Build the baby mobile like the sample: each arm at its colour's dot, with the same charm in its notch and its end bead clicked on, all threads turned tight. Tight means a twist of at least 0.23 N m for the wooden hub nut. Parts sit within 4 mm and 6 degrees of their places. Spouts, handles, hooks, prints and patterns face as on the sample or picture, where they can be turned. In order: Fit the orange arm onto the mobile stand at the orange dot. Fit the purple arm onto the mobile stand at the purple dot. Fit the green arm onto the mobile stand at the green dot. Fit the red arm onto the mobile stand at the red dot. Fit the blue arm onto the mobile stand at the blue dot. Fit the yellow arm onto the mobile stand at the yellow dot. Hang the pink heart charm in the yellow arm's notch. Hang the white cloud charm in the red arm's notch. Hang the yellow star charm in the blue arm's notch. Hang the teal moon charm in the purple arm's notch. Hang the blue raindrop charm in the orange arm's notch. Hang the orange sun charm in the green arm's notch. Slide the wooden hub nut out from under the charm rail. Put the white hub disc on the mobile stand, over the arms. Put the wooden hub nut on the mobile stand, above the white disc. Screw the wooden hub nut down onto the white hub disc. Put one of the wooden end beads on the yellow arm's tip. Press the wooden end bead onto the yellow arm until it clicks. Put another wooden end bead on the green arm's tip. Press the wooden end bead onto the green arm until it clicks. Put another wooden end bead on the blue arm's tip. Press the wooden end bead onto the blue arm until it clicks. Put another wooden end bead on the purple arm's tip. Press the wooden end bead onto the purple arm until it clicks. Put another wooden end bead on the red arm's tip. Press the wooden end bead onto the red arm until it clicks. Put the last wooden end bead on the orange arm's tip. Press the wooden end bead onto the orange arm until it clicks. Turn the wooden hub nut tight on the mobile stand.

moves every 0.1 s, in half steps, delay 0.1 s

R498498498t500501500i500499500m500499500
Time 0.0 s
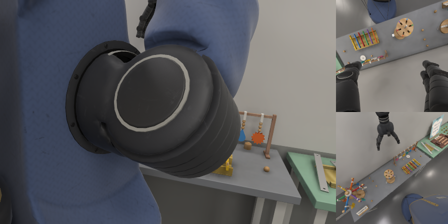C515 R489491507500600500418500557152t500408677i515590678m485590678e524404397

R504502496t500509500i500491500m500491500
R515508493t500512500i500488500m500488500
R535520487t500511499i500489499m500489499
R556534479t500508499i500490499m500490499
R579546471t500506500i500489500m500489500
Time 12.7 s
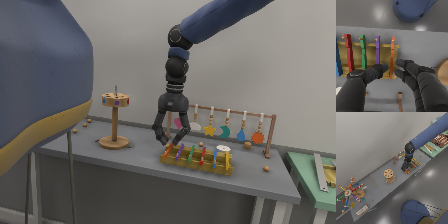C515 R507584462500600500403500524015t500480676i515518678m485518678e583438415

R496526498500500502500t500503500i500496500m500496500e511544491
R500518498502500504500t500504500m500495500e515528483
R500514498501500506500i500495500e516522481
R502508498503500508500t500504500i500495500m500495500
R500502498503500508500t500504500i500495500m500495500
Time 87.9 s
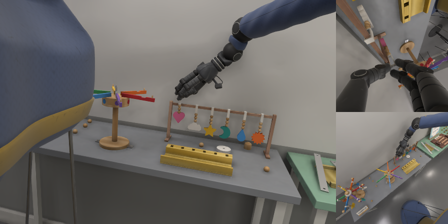C515 R514547503432572511451466420002t500486676i515516679m485506676e602452387

R427422488500514500500e505486484
R419420489498516500500e505490492
R412418490498516500500e502486500
R412416490500516500500e495480506
R411422488500518500500e497484508
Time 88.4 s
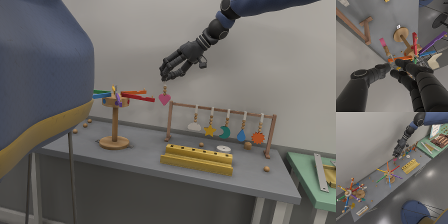C515 R494526500434573520440466428002t500486676i515516679m485506676e602447386

R411420490500518502500e491480515
R406430492500520502500e488482523
R400440495500522500500e479484538
R392458499500528500500e471486552
R387472504500534500500e460486567
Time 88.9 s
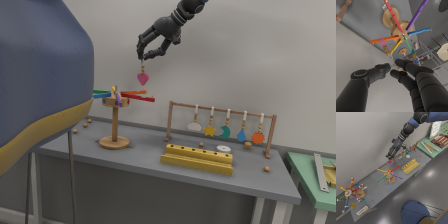C515 R470509499440573532427466441002t500486676i515516679m485506676e597441395

R387486510500540500500e449486582
R389502512500542500500
R402520518500542500500
R424544518498540500500
R450570520500536500500e440524573
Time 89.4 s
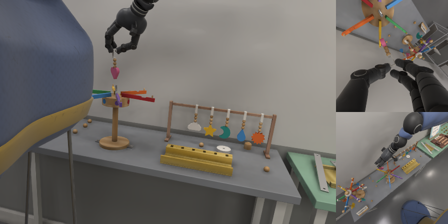C515 R445509502453574549412466468002t500486676i515516679m485506676e583438415

R472590520500532498500
R488596517500528498500i500490496
R497592516500522500500
R501570512500516500500e486546517
R503550506500512498500e489528511
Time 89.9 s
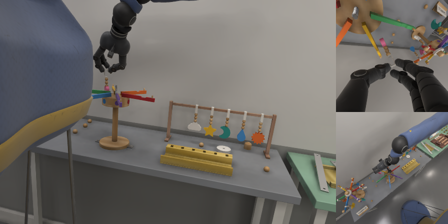C515 R438530508468574559406466493002t500486676i515516679m485506676e570448430

R504526502e498518502
R504514500e506516495
R504506500e509510493
R502502500
hold
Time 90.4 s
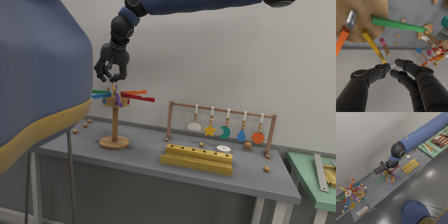C515 R440538509472574561406466498002t500486676i515516679m485506676e569452431

hold
hold
hold
hold
R500500498500502502500
R502506500
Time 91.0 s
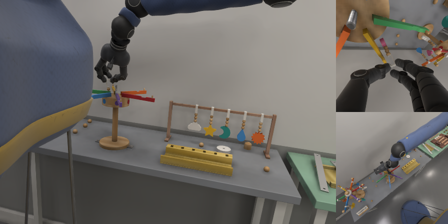C515 R441539510472574561406466498002t500486676i515516679m485506676e569453431

R506512501498502504500
R510514501498504504500
R514514503500504504500
R516514503
R514512501500502502500
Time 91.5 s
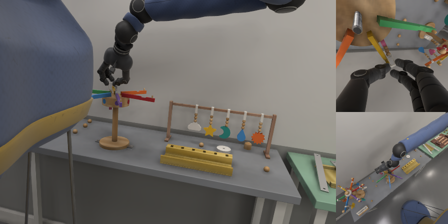C515 R444543511471574561407463501002t500486676i515516679m485506676e572457428

R510508501
R504508500
R502508500
R500510500
R500510500
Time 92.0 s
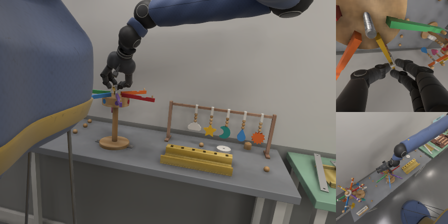C515 R446546511471574561407462502002t500486676i515516679m485506676e574459426

R500508498
R500506498t500505499
hold
Ri500488496
hold
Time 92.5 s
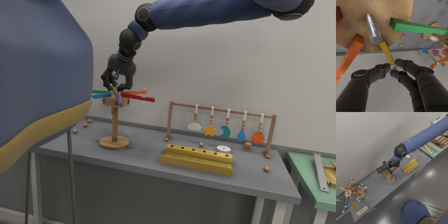C515 R446548511471574561407462502002t500486677i515517678m485506676e574461426

hold
R496498498
hold
R496498498
R496498498
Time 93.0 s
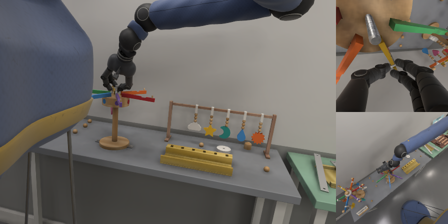C515 R446548511471574561407462502002t500486677i515516678m485506676e574461426

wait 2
Rt500503499i500495498
Rt500499500i500499500
Rt500498500i500501500m500502500
Rt500497500i500503500m500503500
Rt500497500i500504500m500505501
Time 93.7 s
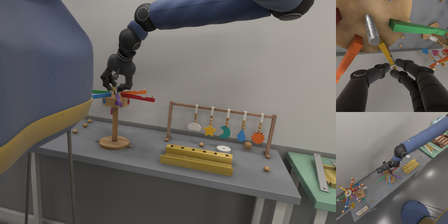C515 R446548511471574561407462502006t500484677i515518679m485507676e574461426

Rt500492499i500508499m500511501
Rm500515502
Ri500504500m500516502
Ri500499500m500514502
Rm500504501
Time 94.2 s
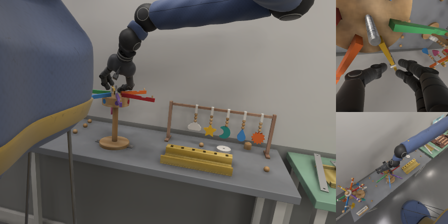C515 R446548511471574561407462502026t500476676i515525678m485524678e574461426

R496494498m500498500
R496488498e500492498
R502480498500498500500e509482493
R514470499500494500500
R536460497500488498500
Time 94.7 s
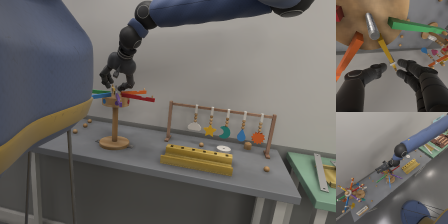C515 R447545511470574561407462501025t500476676i515523678m485523678e574459426

R563452495500478498500
R587452493502470500500
R609454491502464500500
R619456490502460500500e580476382
R621460492502458500500e566474391
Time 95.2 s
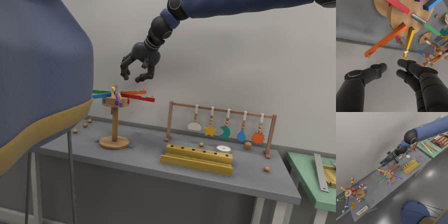C515 R468534509458574553410463478024t500476676i515523678m485523678e591454406

R621472492502458500500e552482404
R621488490502458500500
R621508490502458500500
R621524490502458498500
R619538490500460498500e510496483
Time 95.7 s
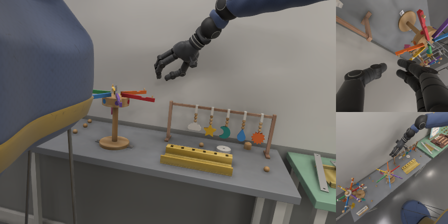C515 R500531507440572535425464445024t500476676i515523678m485523678e603450383

R615546492500460500500e502492504
R609546491502462500500e492490517
R597542492502466498500e487492529
R575540492500472498500e485492539
R551534494500482498500
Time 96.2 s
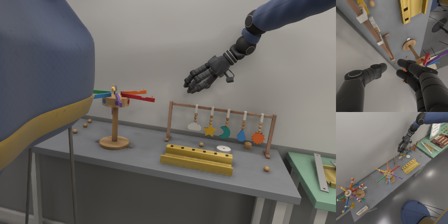C515 R529543504431571514447465422024t500476676i515523678m485523678e604448382

R528520498500490498500
R508518497
R498512500
R496506500
R498502500
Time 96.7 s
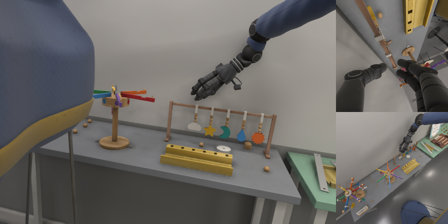C515 R535549504431571510453465419024t500476676i515523678m485523678e602448387

hold
R496498498
hold
hold
hold
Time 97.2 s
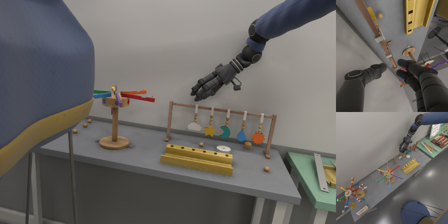C515 R535549504431572510453465419024t500476676i515523678m485523678e602448387

hold
hold
R498496500
hold
hold
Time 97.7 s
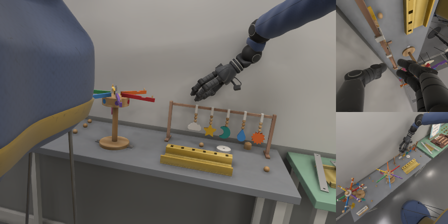C515 R535549504431572510453465419024t500476676i515523678m485523678e601448387

R498496498
hold
hold
R496502498
R496508498
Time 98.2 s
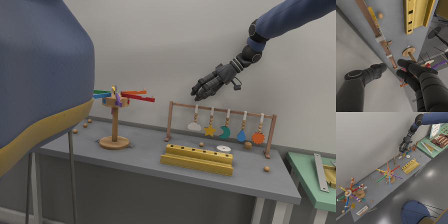C515 R535549504431572510453465419024t500476676i515523678m485523678e601448387

R496516498
R496522498
R496528498
R496526500t500504500i500496500m500496500
R498518500i500495500
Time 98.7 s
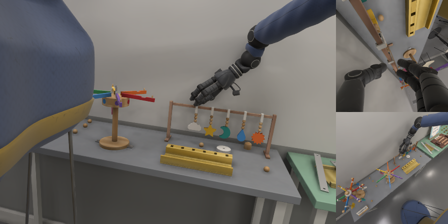C515 R534555504431572510453465419024t500476676i515523678m485523678e601451388

R498510498t500504500i500495500m500495500
Rt500504500i500495500m500495500
Rt500504500i500495500m500495500
Rt500504500i500495500m500495500
Rt500504500i500495500m500495500
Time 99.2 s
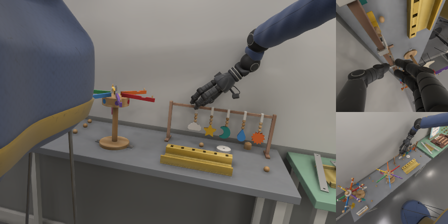C515 R535558504431572510453465419010t500482677i515515678m485515678e601452388

Rt500499500i500500499m500495500
Ri500500499m500495500
R496498500m500495500
Rt500504498i500497499m500499499
Rt500507498i500494499m500499499
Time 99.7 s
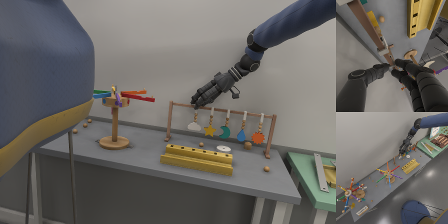C515 R534558504431572510453465419008t500481677i515516678m485508678e601452388

Rt500509497i500492498m500498498
R498496498
R498492498i500491497
R498488498
R496484498
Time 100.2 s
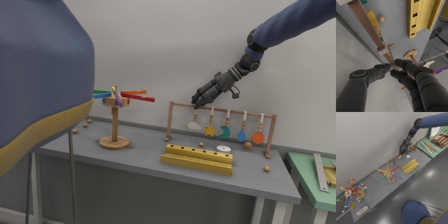C515 R535557504431572510453465419003t500485676i515515679m485506676e601452388

R496484496
R497482492
R495480488
R493478483
R490474473500494500500
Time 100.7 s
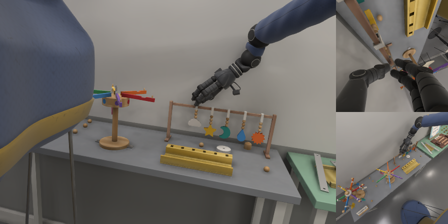C515 R534553502431572510452465419003t500485676i515515679m485506676e602451386

R485466461500486500500
R475462444500474498500e495462506
R466464427498460498500e486450525
R459464416498446500500e474440546
R454466406498436500500
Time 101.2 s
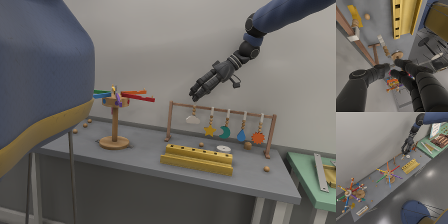C515 R529545488431572495471466410003t500484676i515515678m485506676e602443385

R450468403498430498500
R450468407498428498500
R453470422498426498500
R455474440498426498500e406424616
R459478462498426498500e389428625
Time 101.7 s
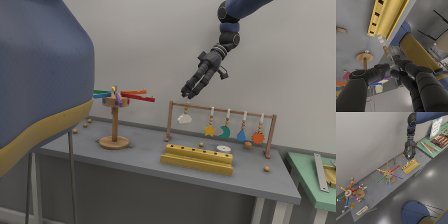C515 R518538464447573456528467410003t500484676i515515678m485506676e591425400

R464484481498430498500e377432624
R469488491498436498500e370436615
R470490495498436498500
R470490499500436498500
R468490503500436498500
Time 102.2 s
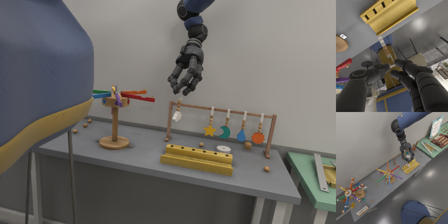C515 R511535460482573434574466442003t500484676i515515678m485506676e563407427

R467490511500434498500
R466490519500434498500
R465492529500432498500
R465492537502428498500t500505498i500491496
R460492543502424498500e352466537
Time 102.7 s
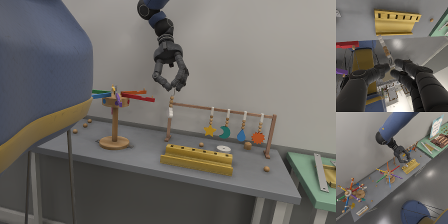C515 R503533467526574438594466500003t500484676i515515678m485506676e520394447

R458492545502422500500e359466526
R452496544502418500500
R444500541502418500500
R435508537502422500500
R429514530502428500500
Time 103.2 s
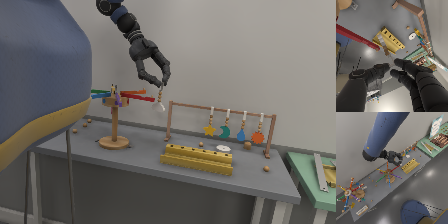C515 R493533478559574467575466557003t500484676i515514678m485506676e493386451

R436518521502440500500
R449516512502456500500
R468514503502474502500
R482512496502488502500
R495508492
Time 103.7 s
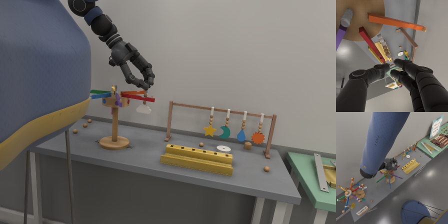C515 R480538483567574494545466583003t500484676i515514678m485506676e475385451

R497504492
hold
hold
hold
hold
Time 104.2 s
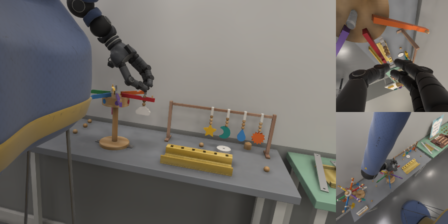C515 R480539482567574494545466583003t500484676i515514678m485506676e475385451

hold
hold
R498502496
R497506494502502500500
R495510490504504498500
R493514485504504498500
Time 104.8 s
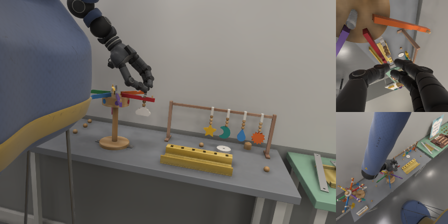C515 R480540482566575494546466582003t500484676i515514678m485506676e476386452

R493516483504504498500
R493514483
R493512483
R493508485
R495508490
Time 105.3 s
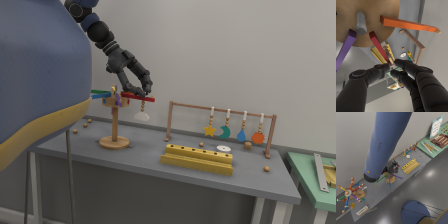C515 R479544478567574495547463580003t500484676i515514678m485506676e475389453

R497508494
R496510496
R496510498
R496508498
hold
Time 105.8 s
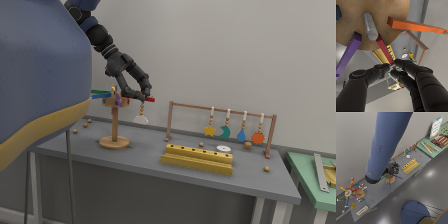C515 R478547477567574495547463580003t500484676i515514678m485506676e474391454

R498500498
Rt500505499i500490496
hold
hold
Rt500503499i500495498
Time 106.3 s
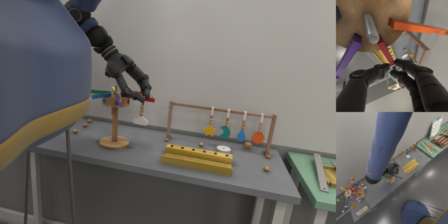C515 R479547477567574495547463580003t500484677i515514678m485506676e474392455

Rt500500499i500499500
Rt500498499i500501500m500502500
Rt500497500i500503500m500503500
Rt500496500i500504499m500505500
Rt500494500i500507499m500513501
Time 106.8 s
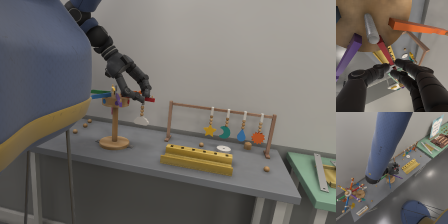C515 R478548476567574495547463580007t500482676i515516678m485506675e474392455

Rt500496500i500506500m500517502
Rt500497500i500503500m500517503
hold
Rm500502501
R498494498m500497500
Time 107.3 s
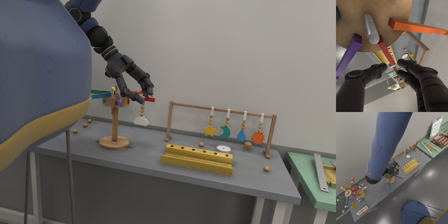C515 R479548477567574495547463580025t500476676i515523678m485525678e474392455

R498488500e496494498
R502480496500506500500e503488494
R509472491500514500500
R524464480500528500500
R543460470500548500500
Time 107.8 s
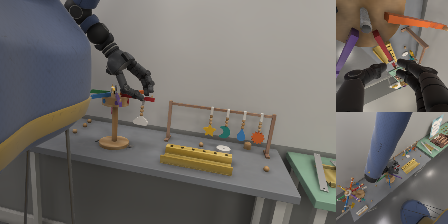C515 R480543475566574490553463576024t500476676i515523678m485522678e478388453

R562462457498566500500
R577466446498582500500
R583470443498588500500e628504479
R581474447496586500500e629504471
R572474456496582500500e638514464
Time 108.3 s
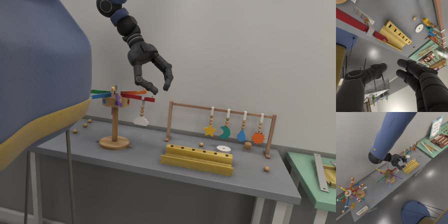C515 R496535464550574455586463535024t500476676i515523678m485522678e503387449

R567480466498580500500e644526458
R566484476498578500500
R563490487498578502500
R560496497498576502500
R562502505498574502500
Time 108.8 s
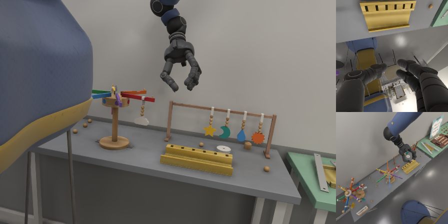C515 R513531456506574433588464469024t500476676i515523678m485522678e541392435

R561508513498572500500
R563514519500570500500
R564520526500570502500
R568526530500570502500
R569530540502570502500
